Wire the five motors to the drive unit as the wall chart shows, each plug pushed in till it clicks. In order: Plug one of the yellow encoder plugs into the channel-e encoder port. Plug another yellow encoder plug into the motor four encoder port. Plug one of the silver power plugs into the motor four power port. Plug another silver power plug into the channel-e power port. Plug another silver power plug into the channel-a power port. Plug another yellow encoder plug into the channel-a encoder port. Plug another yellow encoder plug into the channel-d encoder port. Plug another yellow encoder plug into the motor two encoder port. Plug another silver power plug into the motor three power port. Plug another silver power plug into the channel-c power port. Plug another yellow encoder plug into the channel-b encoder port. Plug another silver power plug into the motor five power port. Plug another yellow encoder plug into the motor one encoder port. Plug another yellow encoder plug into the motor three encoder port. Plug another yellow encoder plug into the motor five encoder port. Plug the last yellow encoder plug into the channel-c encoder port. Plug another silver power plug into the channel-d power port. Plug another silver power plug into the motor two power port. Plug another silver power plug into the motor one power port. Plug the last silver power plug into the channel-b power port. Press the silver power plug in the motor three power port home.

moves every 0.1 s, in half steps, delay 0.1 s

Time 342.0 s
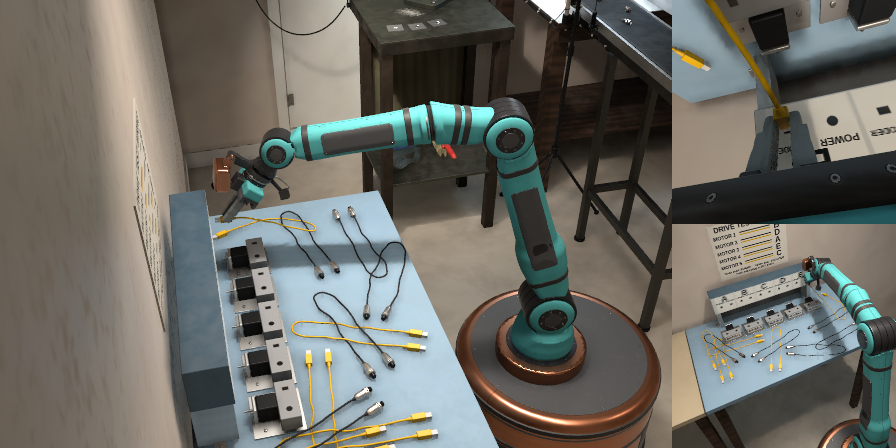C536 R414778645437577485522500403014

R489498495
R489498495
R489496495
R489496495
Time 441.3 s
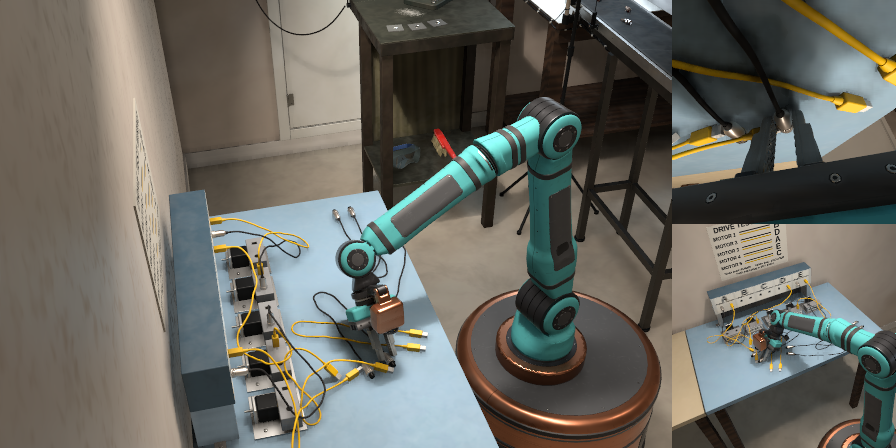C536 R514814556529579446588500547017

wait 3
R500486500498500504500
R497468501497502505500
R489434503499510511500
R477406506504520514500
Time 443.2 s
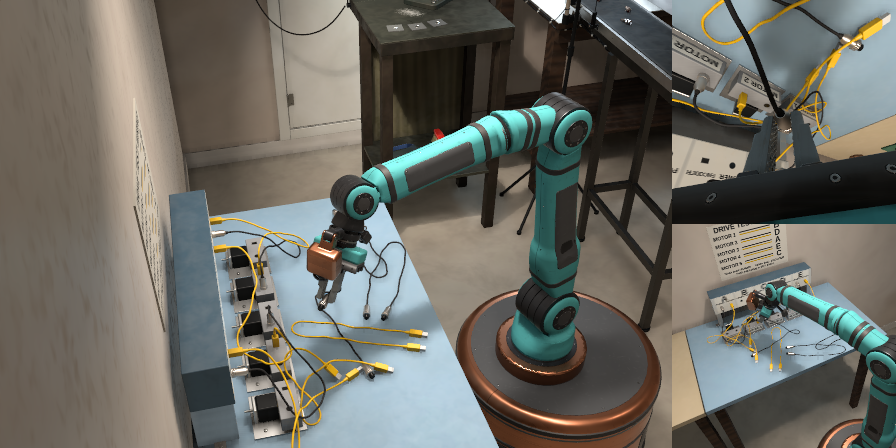C536 R478776565468587463586510451017

R383496534487578509500
R378496534483576511500
R369498535480572511500
R364500535478566514500
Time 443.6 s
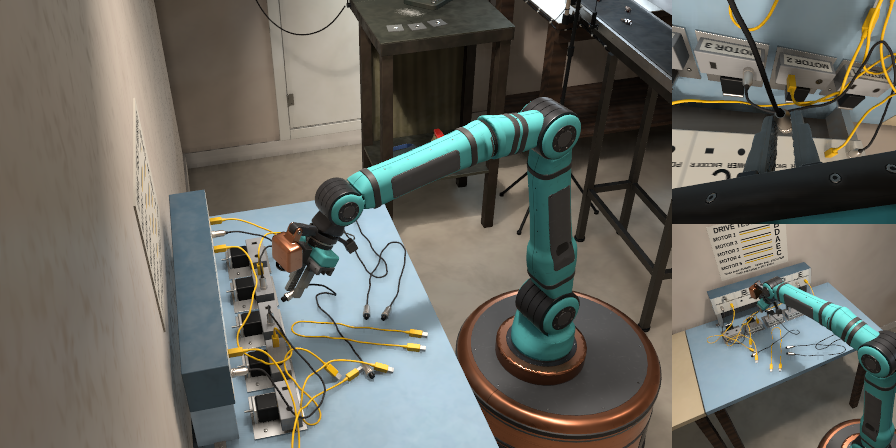C536 R459776570451583475556508418017

R372506526482554513500
R387512515487540510500
R417514504
R446514500497512503500
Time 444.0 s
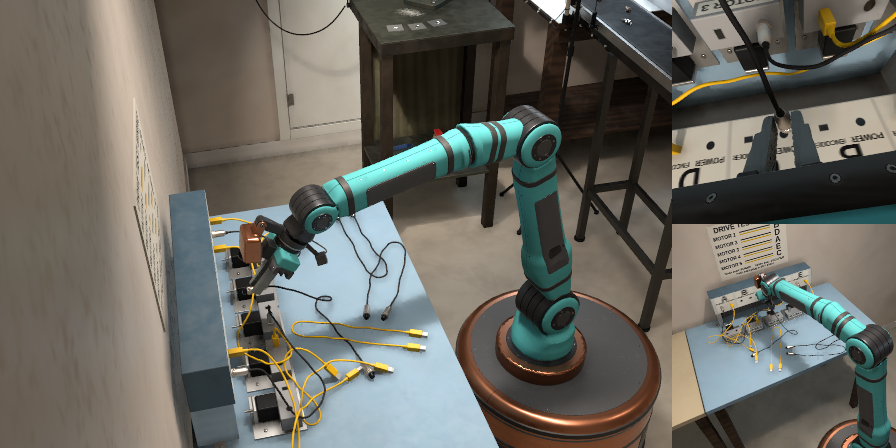C536 R438776574439578484527501404017

R474508498
R490502500
hold
hold
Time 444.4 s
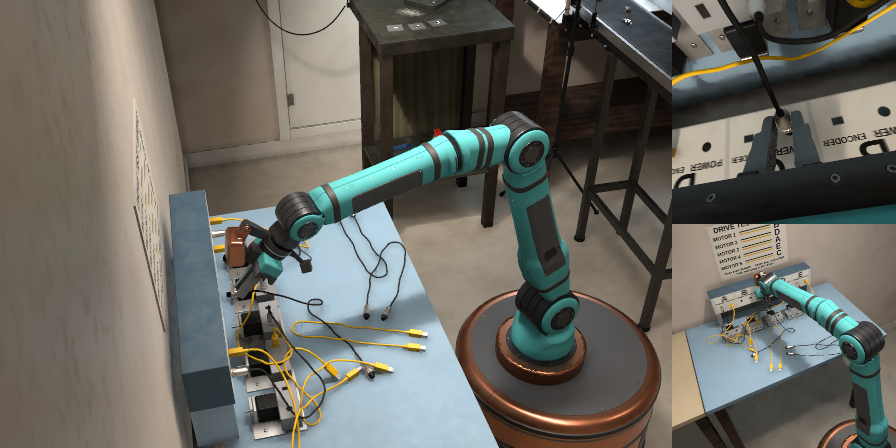C536 R431778574437577486521500402017

hold
hold
R500496500
R494496499
R490496498500500498500
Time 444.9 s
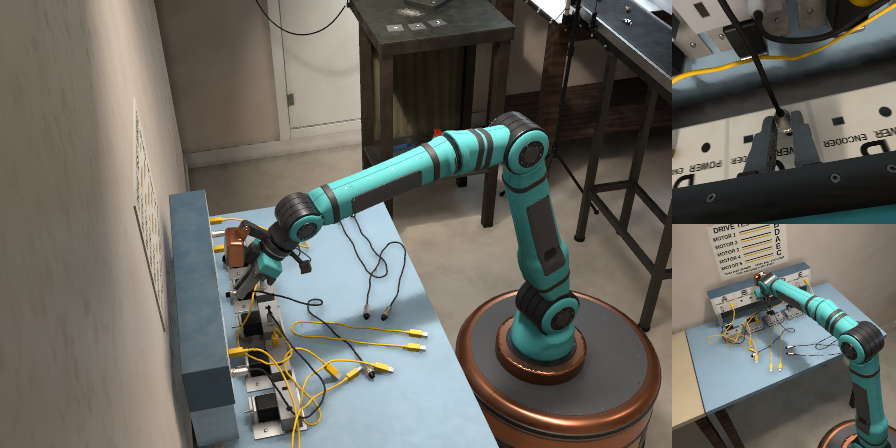C536 R431778574437577486521500402017

R488498497
R488498499
R488498499
R488496499
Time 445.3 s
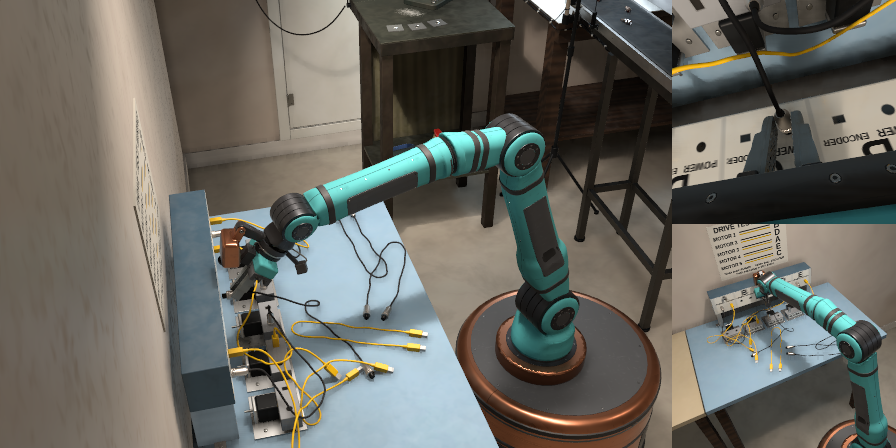C536 R429779573438577486521500402017

R486496497
R486496497
R484496497
R482496496
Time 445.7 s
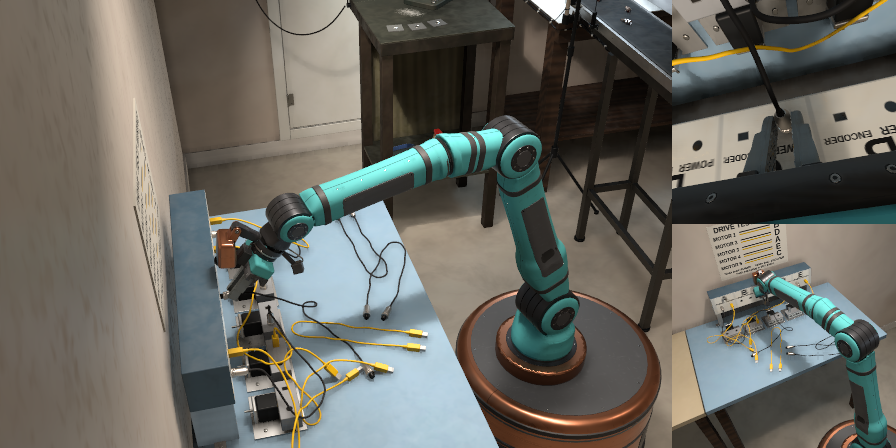C536 R427778573439578487521500402017

R480498496
R479498495
R480498496
R502498500500500502500
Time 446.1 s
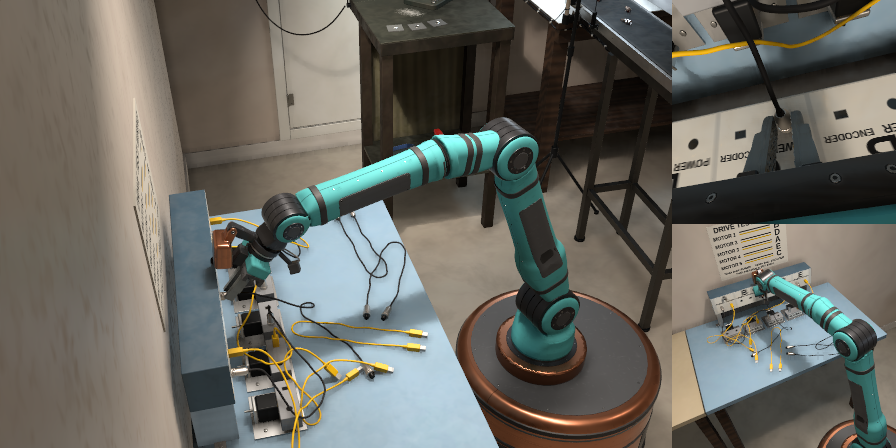C536 R425778573440579487522500402017

hold
R502498500
hold
hold
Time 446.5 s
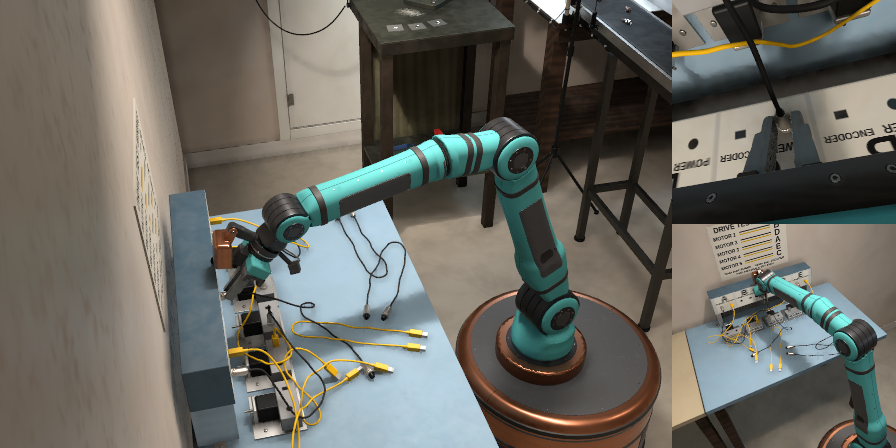C536 R425778573439578487522501402017

hold
R502496500
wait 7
R502496500500500500515
hold
hold
R502498502
